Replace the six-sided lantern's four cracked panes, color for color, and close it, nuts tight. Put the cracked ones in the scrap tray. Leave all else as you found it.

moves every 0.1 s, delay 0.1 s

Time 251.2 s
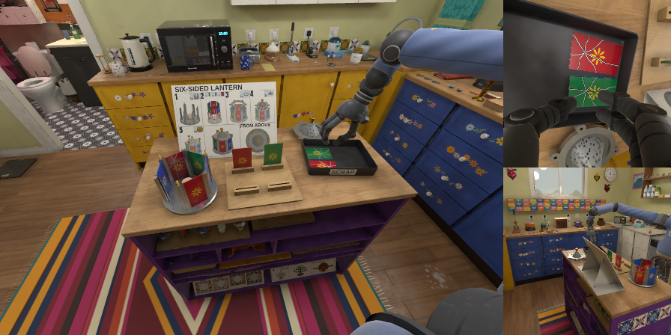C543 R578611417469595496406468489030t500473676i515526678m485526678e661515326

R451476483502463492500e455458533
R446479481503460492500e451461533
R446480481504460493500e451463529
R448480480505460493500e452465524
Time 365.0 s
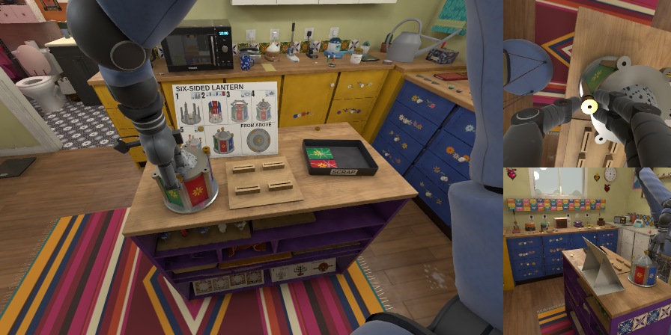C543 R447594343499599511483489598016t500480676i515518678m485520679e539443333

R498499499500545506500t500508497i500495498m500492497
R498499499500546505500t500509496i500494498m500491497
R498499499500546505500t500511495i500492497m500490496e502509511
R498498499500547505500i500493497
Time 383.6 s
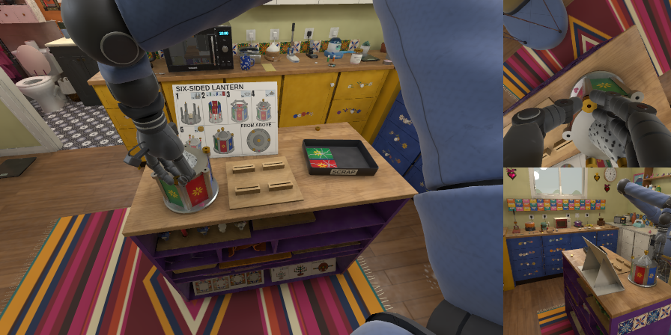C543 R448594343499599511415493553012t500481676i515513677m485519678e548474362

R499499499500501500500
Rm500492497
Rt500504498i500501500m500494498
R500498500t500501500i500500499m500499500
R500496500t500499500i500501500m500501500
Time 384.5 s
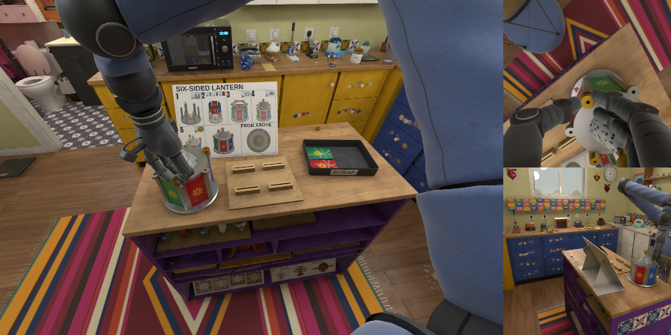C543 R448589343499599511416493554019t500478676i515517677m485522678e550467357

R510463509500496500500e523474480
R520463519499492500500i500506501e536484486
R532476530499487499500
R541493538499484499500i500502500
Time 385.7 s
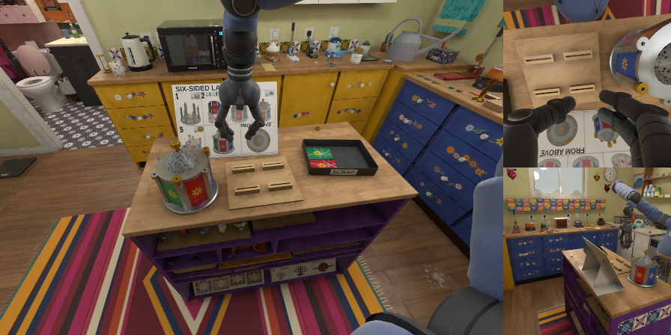C543 R494586387495600504400495494035t500471676i515528678m485528678e601472351

R544515541501483498500e527521502
R544515541501483498500e524521502
R543515540500483498500e518515501
R543514540500483498500e513511501
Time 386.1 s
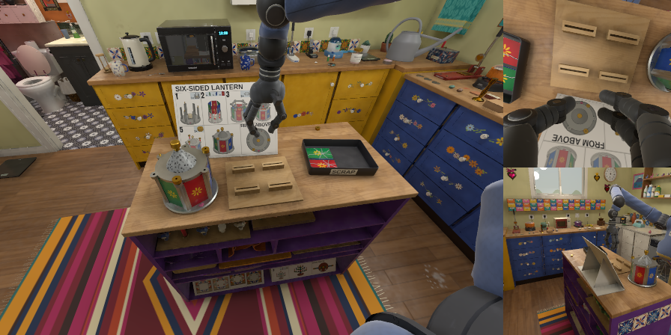C543 R514593405496600502405496468035t500471676i515528678m485528678e612480351

R544514541501483498500e510510501
R544515541501483498500e507510502
R544515541501483498500e504510504
R543515541501483498500e504516507
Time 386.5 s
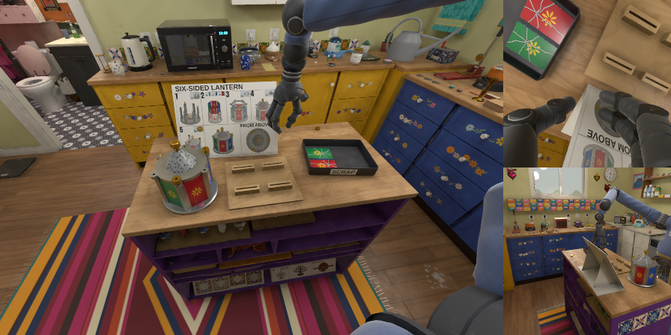C543 R535600424497600499417497444035t500471676i515528678m485528678e615484352

R543516541502483498500e503520510
R543516541502483498500e504526512
R543516540501483498500
R543517540501483498500
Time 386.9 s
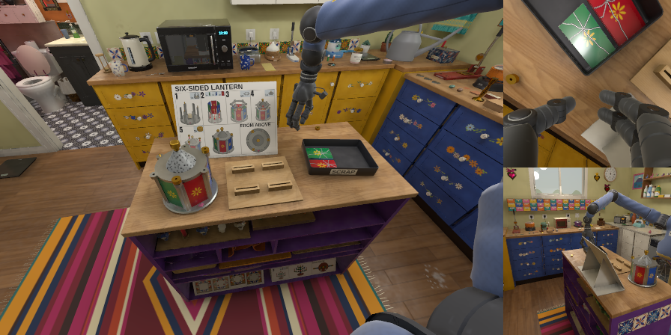C543 R555608442498600499435498424035t500471676i515528678m485528678e617493356

R541515541502483498500e493523515
R541515540502483498500e492526516
R539515536502485498500e489524516
R532512531502487498500e489525515
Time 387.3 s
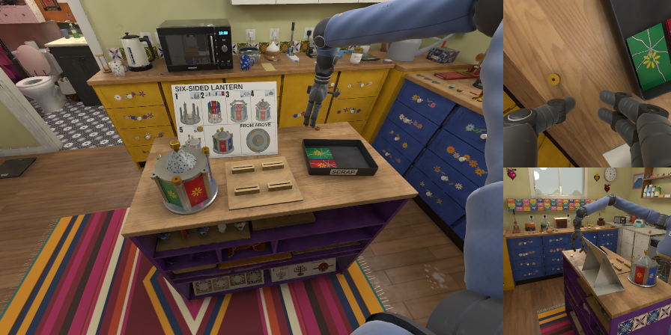C543 R574617460500600499457499410035t500471676i515528678m485528678e613502361

R523508523502490498500e490521513
R514504514502494498500
R505500506
hold
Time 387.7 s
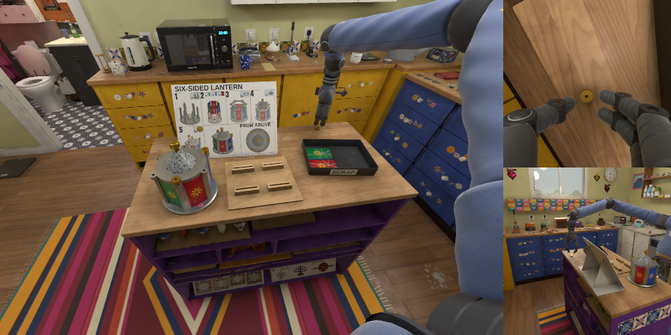C543 R584621469501600500469500405035t500471676i515528678m485528678e611507364

R498497499
hold
hold
R498504499t500501500i500499500m500498500
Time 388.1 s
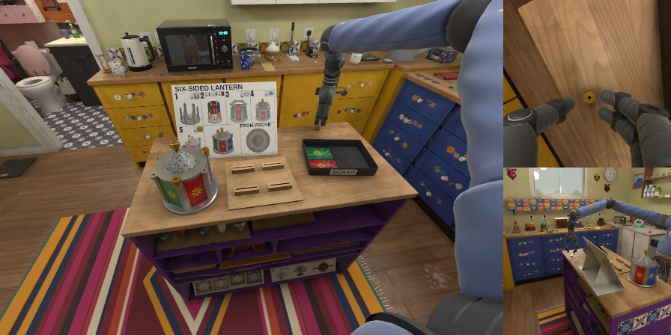C543 R584621470502600501469501405035t500471676i515528678m485528678e611507364

R498510498t500502500
R499514498t500508498i500494498m500493498
R499515499500499501500t500502500i500498500m500498500
R498515499t500507498i500494499m500494499
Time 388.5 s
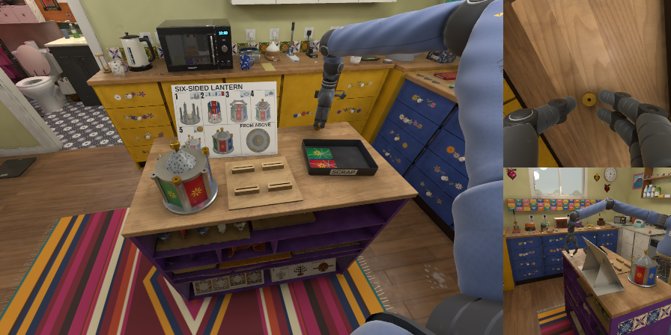C543 R584626470502600500469501405026t500475675i515525677m485524677e612511365

R498511498500500500500t500497501i500501501m500502501
R499505498e498513505
hold
Ri500502501m500504501
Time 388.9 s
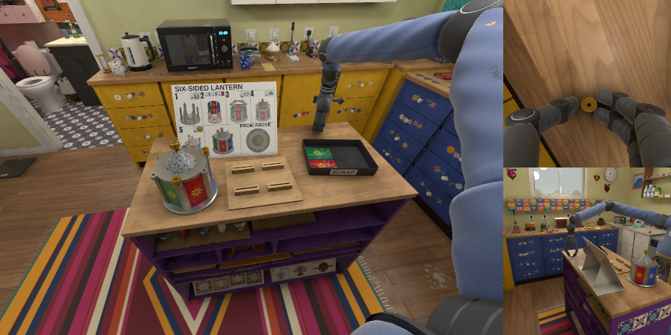C543 R583630470501600500470500405027t500474676i515524677m485523677e612514366

Ri500503501
R499500499t500503501i500498501m500499501
Ri500497501m500497501
Rt500504500i500496500
Rt500506500i500495500m500495500
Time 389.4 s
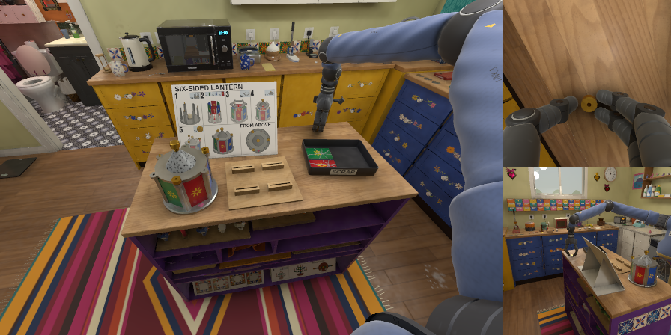C543 R583630470501600500470500405024t500476677i515523678m485522678e612514366

Rt500501500i500499500m500499500
Rt500512496i500491497m500491497
Rt500522490i500483493m500483493
Rt500524488i500481492m500481492
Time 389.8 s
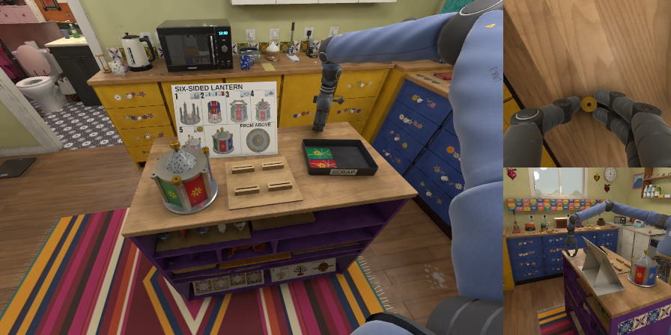C543 R583630470501600500470500405012t500482675i515518677m485517677e612514366

R499498498t500516493i500486495m500487496
R500491498t500513495i500487496m500489497
R499483498
R493474495500497500500m500489496
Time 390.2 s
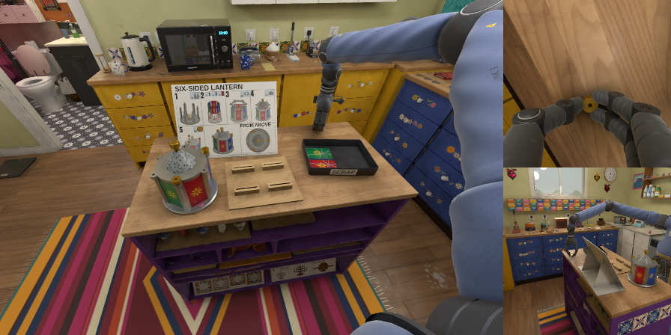C543 R584629469501600500470501405011t500483675i515517677m485516677e612512365

R485467491500492500500t500513495i500489496m500490496
R475461484500486500500t500512495i500490496m500491496
R467458479500481501500t500510496i500491497m500492497
R463456476500478501500m500493498e493470491
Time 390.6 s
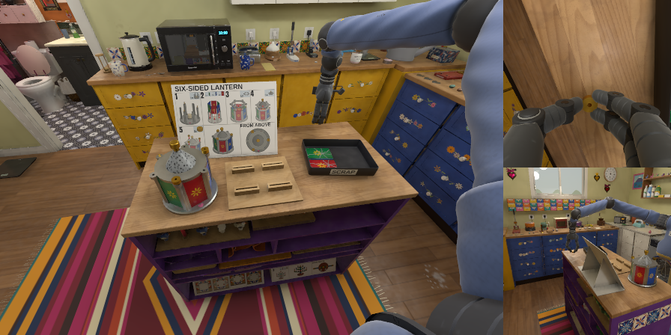C543 R575614464501600501486501401011t500483675i515517677m485516677e613501361

R462456476499477500500t500509496i500492497
R461455476499478501500m500494498
R461456476499478501500t500508497
R461456476499477501500
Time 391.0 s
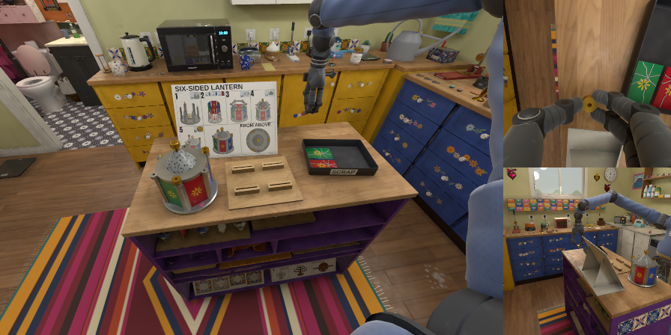C543 R559595454499600501520501402011t500483675i515517677m485516677e610487356

R461456476499477501500
R460457475499477501500
R457461473499476501500i500493498e479474492
R453470471499473501500t500508497e477476494
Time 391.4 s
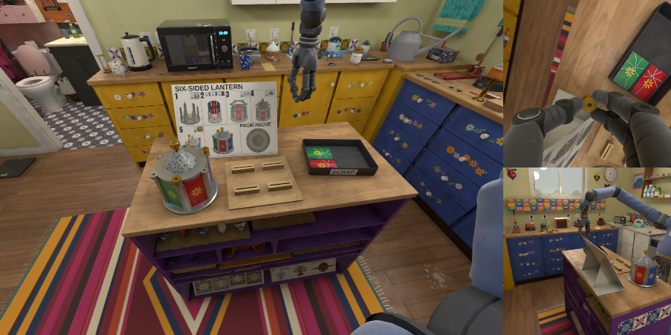C543 R541576444498600501553502415011t500483675i515517677m485516677e604474351

R449480469499470501500
R447492468499469501500i500493497
R447500468498469501500
R447503467498469501500e473492504
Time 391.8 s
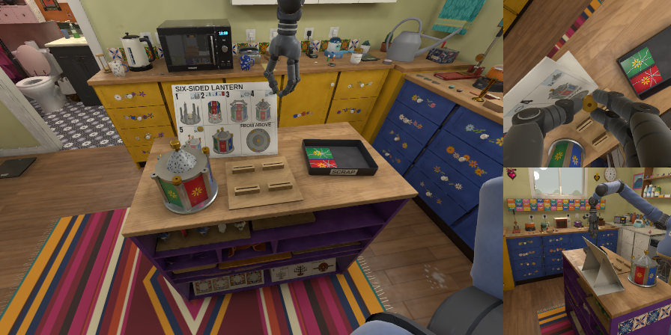C543 R519570430497600498585501448011t500483675i515517677m485516677e594467350

R446503467499469501500e471491503
R445502466499469501500e469492503
R446502467498469501500
R446503468498469501500
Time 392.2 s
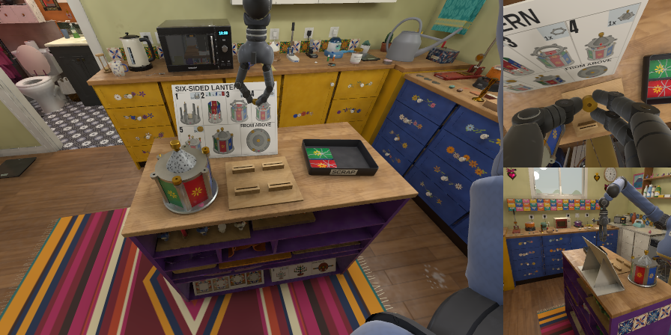C543 R496571416499600495600501494011t500483675i515517677m485516677e580462350

R446503468498469501500
R447503467499469501500
R446503466499469500500e456492497
R446502467498469500500e452491495
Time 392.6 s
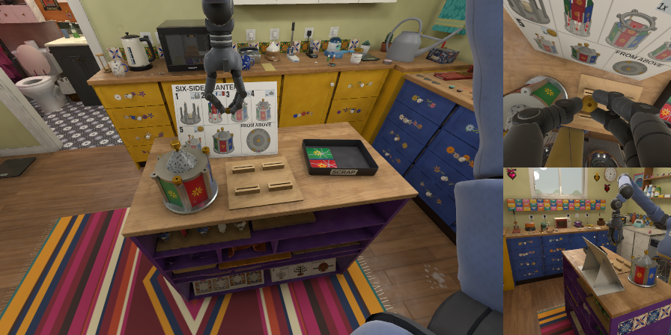C543 R472573402501600493591502542011t500483675i515517677m485516677e561458349

R446502467498469500500
R447503467499469500500
R447503467499469500500
R446502467499469500500
